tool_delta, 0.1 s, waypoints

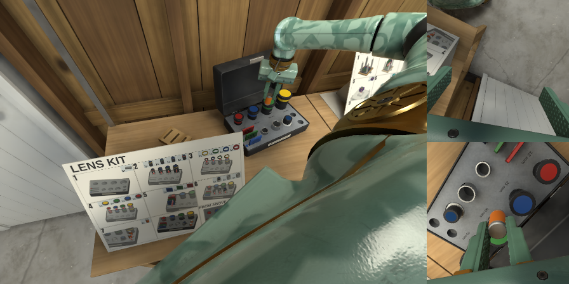R 201 467 532, 0 100 0, -97 0 22, 21. L -414 317 -12, 0 100 -1, -91 0 -42, 110. Base. Head -42 55. Camera 1444, 0 82 57, 100 0 0

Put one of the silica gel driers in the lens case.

R454401538500500487479 L500501500 B500500500 E501500
